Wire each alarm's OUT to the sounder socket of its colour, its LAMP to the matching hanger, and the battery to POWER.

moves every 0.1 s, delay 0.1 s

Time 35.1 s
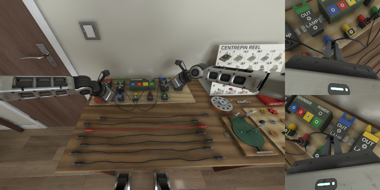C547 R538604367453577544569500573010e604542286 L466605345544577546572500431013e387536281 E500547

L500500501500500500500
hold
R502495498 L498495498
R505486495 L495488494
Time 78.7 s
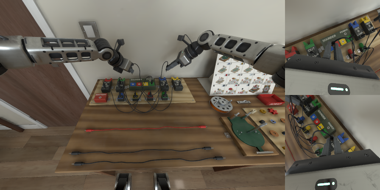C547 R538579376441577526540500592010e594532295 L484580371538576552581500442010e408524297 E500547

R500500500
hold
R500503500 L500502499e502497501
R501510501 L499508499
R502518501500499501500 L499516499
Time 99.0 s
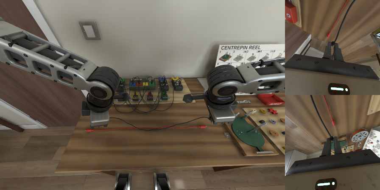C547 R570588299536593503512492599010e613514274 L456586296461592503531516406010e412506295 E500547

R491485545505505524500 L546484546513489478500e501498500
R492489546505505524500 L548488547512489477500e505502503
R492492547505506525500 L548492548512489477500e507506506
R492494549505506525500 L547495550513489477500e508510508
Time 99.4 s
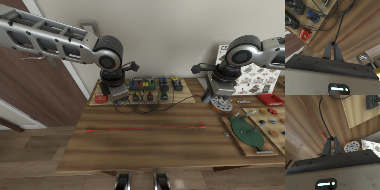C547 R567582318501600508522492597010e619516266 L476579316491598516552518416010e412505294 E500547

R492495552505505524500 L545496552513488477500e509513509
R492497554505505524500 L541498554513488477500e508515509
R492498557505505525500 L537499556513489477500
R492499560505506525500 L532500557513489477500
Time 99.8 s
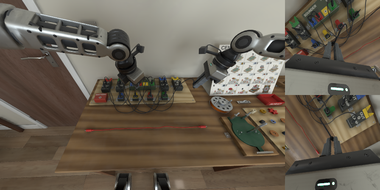C547 R564579341467593517532495594010e618520268 L494577338519592535570512430010e416509298 E500547

R492501563505505524500e481517529 L526501558512489478500
R493501560504504518500 L519501555510492482500
R495501552502503510500 L511502548506496490500
R496502540 L505503536
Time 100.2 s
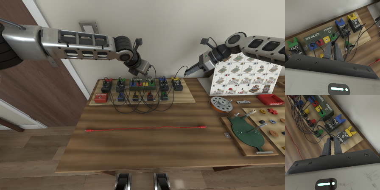C547 R562579366442578525540500592010e610527281 L504577362537577551581500441010e419519302 E500547

R497502528500500501500 L502502525e512505504
R497501516 L501502514500500500500e509502503
R498500506 L500501506e504500501
hold
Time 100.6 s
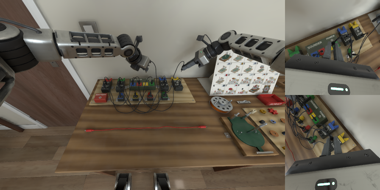C547 R561579377441576526540500592010e599530291 L505577371538576552581500441010e424522304 E500547

hold
hold
hold
R501508500 L500508499
R502516501 L499516498500499500500
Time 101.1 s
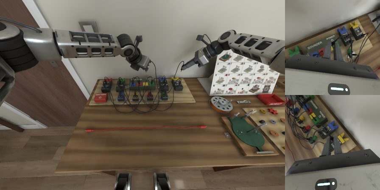C547 R561579377441577526540500592010e599530291 L505577371538576552581500441010e425522304 E500547

R501526501 L499526499
R500532500e495513505 L499532500
R500533500 L500534500
R500529500 L501529500
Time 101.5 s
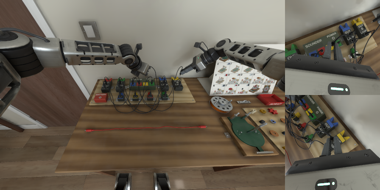C547 R562589377441577525540500592010e598535292 L504587371538576553582500442010e425527304 E500547

R500522500 L500523500
R500515500 L499516500
R500510500 L499510500
R500507500 L500507500
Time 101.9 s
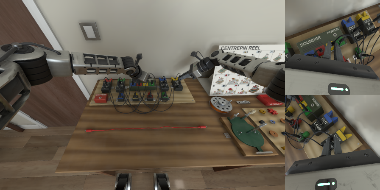C547 R562599377441577526540500592010e596541293 L504598371538576553582500442010e426533305 E500547

R500507500 L500506500
R500507500499499499500 L500507500
R500508500 L500508499499500501500
R500510500499500498500 L500511499498500502500
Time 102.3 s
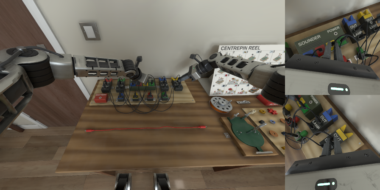C547 R562602377441577525540500592010e594543294 L504600371538576553582500442010e427535305 E500547

R501514499499500497500 L500515499497500502500e506501501
R501516499498500497500 L499516498496500502500
R501518499498500496500 L499518498496500503500
R501518499497500496500 L499520498495500503500
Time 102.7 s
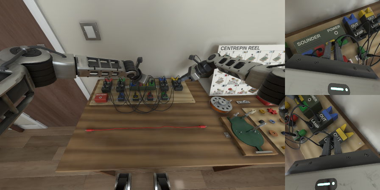C547 R562604378442578525540500592010e593544295 L505601372537577552582500442010e428535306 E500547

R502518499 L499519498
R502519499 L499519498
hold
L499518498
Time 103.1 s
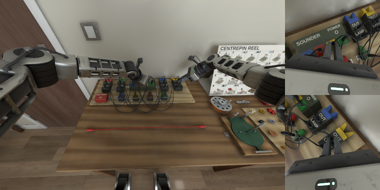C547 R562604379443578525540499592010e592544296 L505603372537577552581500442010e429536307 E500547

R501515499498500498500 L499514498497500502500
R501510499499500500500 L500510499498500501500
R500506499499500500500 L500506499499500500500
R500502500499500500500 L500502499500500500500
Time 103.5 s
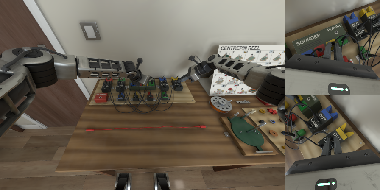C547 R562604378442577526540499592010e594544295 L505602372537577552581500442010e429535306 E500547

R500502500499500500500e499496501 L500501499500500500500
hold
hold
hold
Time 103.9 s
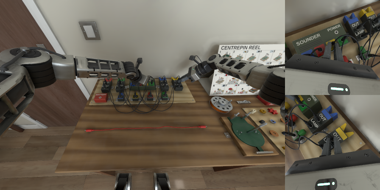C547 R562604377441577526540500592010e594543294 L505602371537576553582500442010e428535305 E500547

hold
R500501500500500500510 L500501499499500500510
R500501500500500500508 L500501499499500500508
L500501500
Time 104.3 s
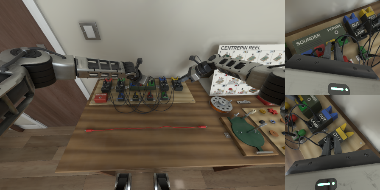C547 R562604377441577526540500592019e594543294 L505603371537577553582500442020e428535305 E500547

hold
R501499499 L500498500
R504492498 L497491496
R508483496499499499500 L494482492
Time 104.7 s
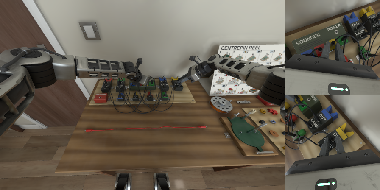C547 R562604377441577525540500592020e594543294 L505603371537577552582500442018e428535305 E500547

R511472492499499495500 L490472487498502504500
R512466489498498490500 L487466485495505509500
R511465485497496484500 L484464482492508515500
R509469482496495479500e505462495 L481467480490510520500e503465497
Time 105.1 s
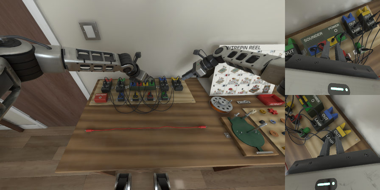C547 R566594374447581523538499592018e600535291 L501592366534580549580503440018e422527304 E500547

R508473479496494476500e502462495 L478471476488511523500e506466496
R508476475495494475500e500464494 L475474472487512523500
R506481470495495476500 L471477469487512523500
R503486465495495476500 L467482466487512523500
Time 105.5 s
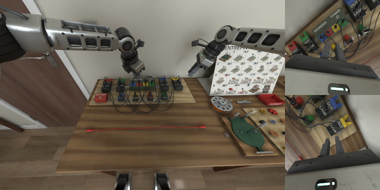C547 R569582365475596514529493595018e601520288 L491579356513594531566515427018e424514302 E500547

R503492460495495476500 L463488463487512523500
R502497457495494475500 L459495460487512523500
R501504453495494475500 L457502457488511523500e493487493
R499510451496494476500e498492499 L455508455488511524500e493489493
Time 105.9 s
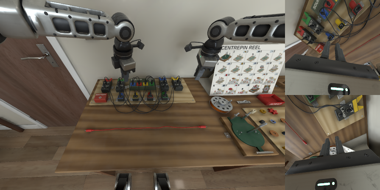C547 R571578349510599507519491598018e602510284 L476573341485598514546519413018e422507299 E500547

R499517450496495477500e497503504 L455515455488511523500e494495496
R499522450495495477500e493510510 L457522455488511522500e496501499
R498526452495495477500 L459528456488511522500
R498529454495495478500 L462532458488510522500
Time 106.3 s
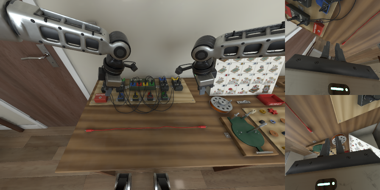C547 R570584328543590503508492599018e601509286 L458579322455589503525516405018e419504297 E500547

R499533457495495479500 L467537461489510521500
R500534460496495479500 L473540464489510519500
R500532468497497483500 L481539470491508515500
R499528476498498489500e473523517 L487536477494505511500e521528511
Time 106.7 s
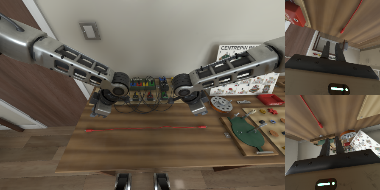C547 R570597309569572503499497600018e589516296 L443594305431572499507505400018e423512301 E500547

R500522484498499495500 L494528485497503506500
R500515490 L498520491
R500508495 L500510496
R500503499500500500500 L500504499
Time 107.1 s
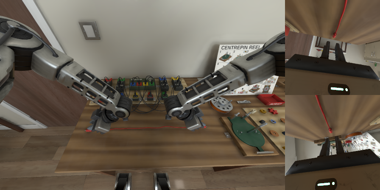C547 R570607301577564503497500600018e582523301 L440606298423564499501500400018e430522305 E500547

hold
R500500500 L500500500
R500501500 L499501500
R504506500500501500500 L495506499
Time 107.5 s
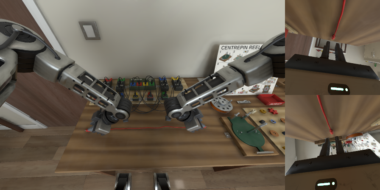C547 R570607301577564503496500600018e581524301 L440607298423564499501500400018e430522305 E500547

R508512500 L491511499
R510515500500501500500 L490514499
R510514500 L490515500
R509512500 L492512500
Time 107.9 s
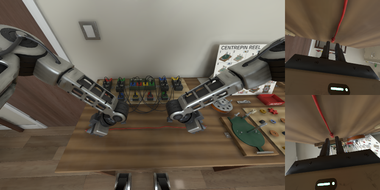C547 R573612301577564501498500600018e583527300 L436612297423564499501500400018e428525305 E500547

R506508501 L494508500e494509499
R503504500 L497504500
L499502500
hold
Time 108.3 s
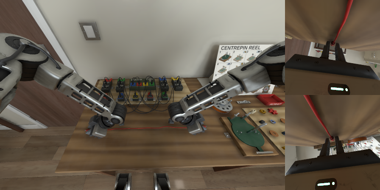C547 R575615301577564502498500600018e584529300 L434615298423564499501500400018e426529305 E500547

R500500500
R500500500500500500482 L500500500500500500482
hold
hold
hold
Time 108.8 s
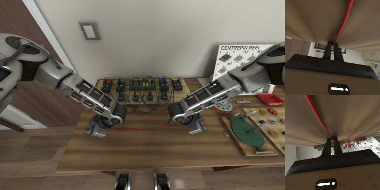C547 R575616301577564502498500600010e584529300 L434616298423564499501500400010e426529305 E500547

R499498501500500501500 L500499500
R497491503500500502500 L502493503501499498500
R494481506501501505500 L503486506502498495500
R488470509502502513500 L505479510505495488500e471481489
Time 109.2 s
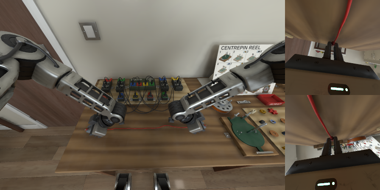C547 R574613302575566502498500600010e584528300 L434614298425566499502501400010e425528304 E500547

R481463513503504520500 L506474513509492481500e454481480
R474461515503504524500 L505472515511490477500e446480472
R468463517504505525500 L504473517511489476500
R464468520504505526500 L503477518511489476500
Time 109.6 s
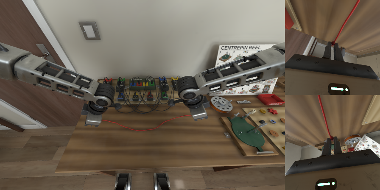C547 R565597308553585502504496600010e595516292 L437603304446584501516511402010e408519297 E500547

R461472523504505526500e514490486 L502480519511490476500
R459476526504504526500e509494491 L501482520511490476500
R457479529504504526500 L500484521511490475500
R457483533504505527500 L500487522511490475500
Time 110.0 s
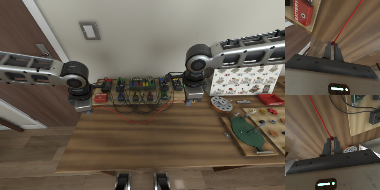C547 R548586318517598505513493599010e601511286 L438594312479597509536517408010e389516281 E500547

R457486536504505527500 L499490524511490475500
R458490541504504527500 L499492525511489476500
R459492547504504526500e492516511 L498494526511489476500
R463495553504505526500e489519513 L498495528511490475500
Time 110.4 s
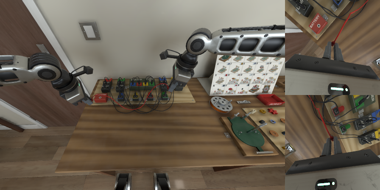C547 R530580334479597511522494597010e601516287 L437590322512596524555514418010e377522265 E500547

R466497558504505526500e486525515 L498497529511490475500
R472499562504504525500e481529517 L499498529510490477500
R478501563504504522500 L500499528509491480500
R485502557502503514500 L499499525506494487500
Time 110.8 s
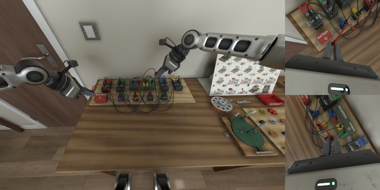C547 R517578360446582518530499595010e595525294 L437588335539582542570503429010e373527256 E500547

R491502549501501506500 L499499521503497494500
R495502536 L500500515
R498503524 L500500509
R499502512 L500499504
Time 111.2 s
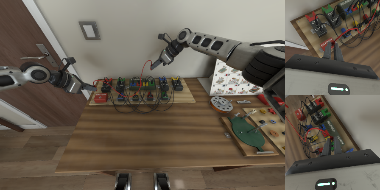C547 R514578377439577520531500595010e580533301 L436588342544577546573500431010e374528258 E500547

hold
R500501500500501500500
hold
R501500499500500500500
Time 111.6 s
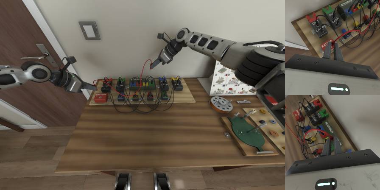C547 R514578380439577521532500595010e576534303 L436588343544577547573500431010e374528259 E500547

R500500499
R500501500 L500501500
R500508501 L499505500501500499500
R501516501 L499510499
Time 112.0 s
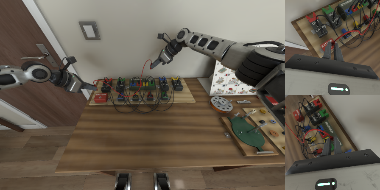C547 R514578380439577521532500595010e576534303 L436588343544577547573500431010e374528259 E500547

R501525500e498510500 L499516499e502500502
R500531500e497513499 L499520500
R500532500e496516499 L500520501
R500529500e494515501 L500518500
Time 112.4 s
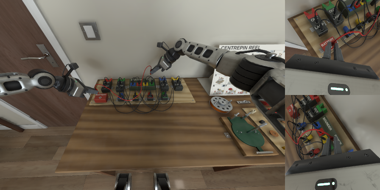C547 R514590380439577520532500595010e575538303 L436596343545576547573500431010e374529260 E500547

R500522500 L500514499
R500516500 L500510500
R500510500 L500507500
R500507500 L500505500
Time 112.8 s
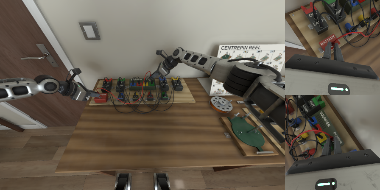C547 R514599380439577521532500595010e573544303 L436601343545576547573500431010e375531262 E500547

R500505500 L500504500
R500506500 L500505500
R500507500499500499500 L500507500499501501500
R500510500 L500510500498501502500
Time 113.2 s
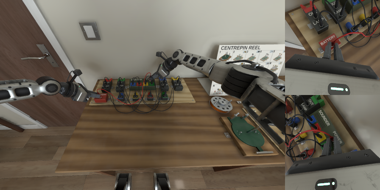C547 R514600381439577521532500595010e573545303 L436602343545576547573500431010e375531263 E500547

R501513499499499497500 L499514499497500502500
R501517499499499496500 L499517499496500503500
R501519499498500495500 L499519499
R502520499 L498519499495500503500
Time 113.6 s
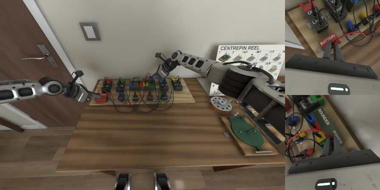C547 R514602381440578521532499595010e571546304 L436605344543577546572501431010e376532265 E500547

R502519499497500496500 L498519498
R502520499 L498520498
hold
R502519499 L498519498
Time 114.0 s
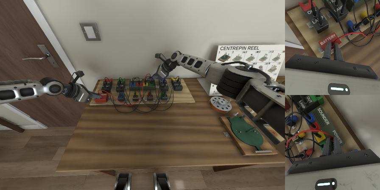C547 R514603382441578521532499595010e569547304 L436605345543577547572501431010e376532266 E500547

R501515499498500498500 L499515499496500501500
R501510500499500499500 L499510499498500500500
R501506500499499500500 L499506499499500500500
R500502500499499500500 L500502500499500500500
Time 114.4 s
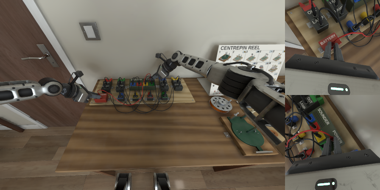C547 R514602381440577521532499595010e571547303 L436604344544576547572501431010e376532264 E500547

R500501500
L500501500
hold
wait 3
L500502499
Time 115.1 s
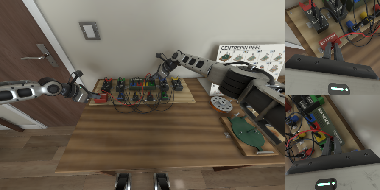C547 R514602380439577520531500595010e571546303 L436604343544577547572500431010e375532263 E500547

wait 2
R500501500500500500510 L500503499500500500510
R500501500500500500508 L500503499500500500508
R500501500
L500499501
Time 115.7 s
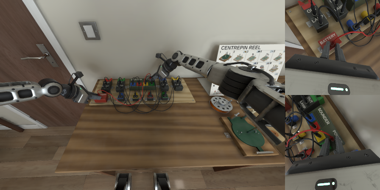C547 R514603380439577520531500595020e571547303 L436605343544576547572500431018e375532263 E500547

R503495499 L498494499
R508487497 L494487494
R513473494e523482497 L491474488
R515458491e530473493 L490459484
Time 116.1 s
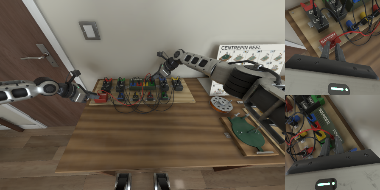C547 R516600380439577520531500595018e574545302 L435603342544576547572500431018e374532261 E500547

R515449485 L490448478
R512446476 L493446472
R508450466 L496451463
R506459456e540475475 L499460453
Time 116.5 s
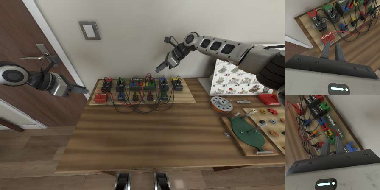C547 R522580373439577520532500595018e588534298 L431582333544576547573501431018e370530246 E500547

R504473450e536480475 L500472449
R502485450e532487474 L501484451e503519454
R501495459 L502494460e505519462
R500499471 L502500471e506515473
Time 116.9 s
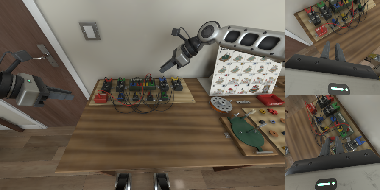C547 R523567351439577521532500595018e603525288 L430569311544576547573501431018e369536225 E500547

R500501483 L501501483
L500501493
R500501499 L500501498
hold
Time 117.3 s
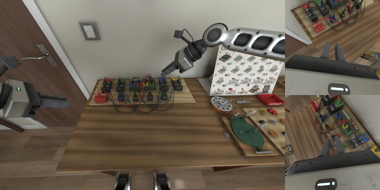C547 R524567345439577520532500595018e608524283 L431570304544576547572501431018e371540217 E500547

R500500500500500500500
hold
hold
hold
